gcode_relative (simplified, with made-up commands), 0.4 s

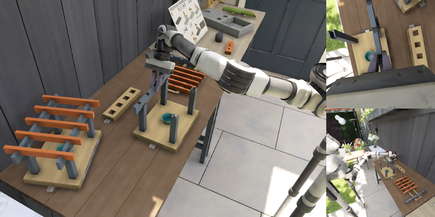R 813 211 184, -7 44 -90, 99 15 0, 12. Camera 304 932 828, 41 -64 -65, -82 -57 4

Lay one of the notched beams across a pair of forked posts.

G91 G1 X0.1 Y0.0 Z-8.9 A0.0 B0.0 C0.0 S6.4
